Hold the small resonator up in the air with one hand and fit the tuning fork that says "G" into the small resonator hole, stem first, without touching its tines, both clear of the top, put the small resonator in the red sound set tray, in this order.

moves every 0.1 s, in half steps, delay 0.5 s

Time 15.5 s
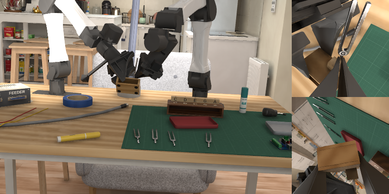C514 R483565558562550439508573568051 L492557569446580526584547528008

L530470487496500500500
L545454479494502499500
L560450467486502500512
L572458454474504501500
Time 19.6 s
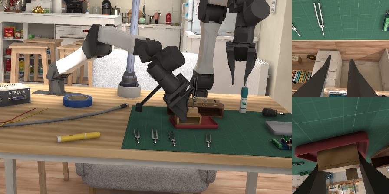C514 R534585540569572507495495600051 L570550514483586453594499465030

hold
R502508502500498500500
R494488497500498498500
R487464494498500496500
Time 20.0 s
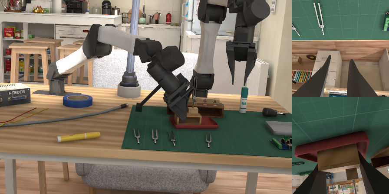C514 R534585540569572507495495600051 L570550514483586453594499465030

R478442496
R465422492498500498507
R447412492500500498500
R434406495
R424400495498500496500
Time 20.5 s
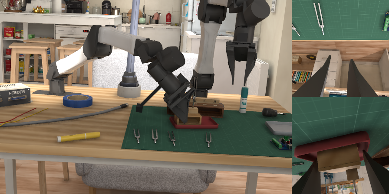C514 R534585540570571507495495600068 L570550514483586453594499465030

R419402501
R427418504
R443440506
R463466506
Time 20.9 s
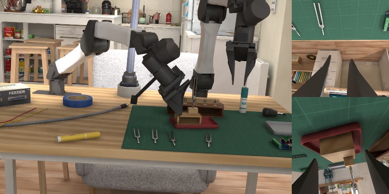C514 R527577539569572508495493600075 L570550514483586453594499465030

R479482506
hold
hold
hold
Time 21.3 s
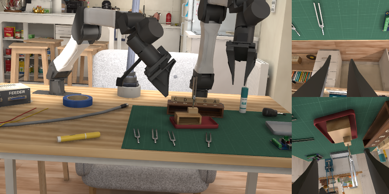C514 R516563538570571507496495600075 L570550514483586453594499465030

hold
hold
hold
hold
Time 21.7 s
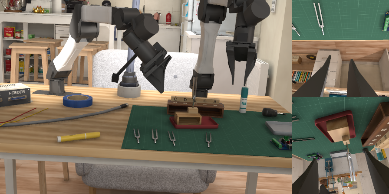C514 R513561539570571507496494600075 L570550514483586453594499465030

hold
hold
hold
hold
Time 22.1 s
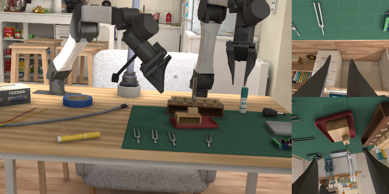C514 R513561539570571507496494600075 L570550514483586453594499465030

hold
hold
hold
hold
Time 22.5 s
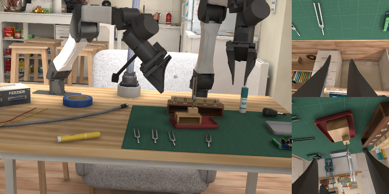C514 R513561539570571507496494600075 L570550514483586453594499465030

done
